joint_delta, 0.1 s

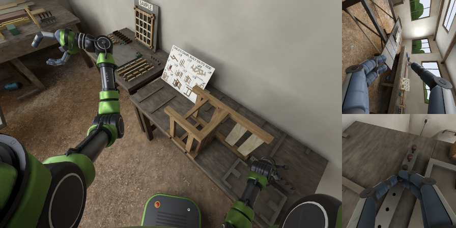R joints 33 -13 97 -28 -32 156, 367 -549 846, -13 -69 -71, -98 18 0, 3, tips 0 -11 145, 12 8 146, -12 11 148. L joints 15 43 82 -109 -77 -137, 565 597 1363, -40 87 -27, 12 34 93, 51, tips 0 35 145, 12 -34 146, -12 -34 147. Torso joints 705. Base. Head 8 55. Camera 105 11 1700, 56 8 -82, 14 -99 0

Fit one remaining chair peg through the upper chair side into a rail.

R494499499476500516497t500507497i500495498m500490496 L500500500500500500501t500500500i500500500m500500500 B500500500
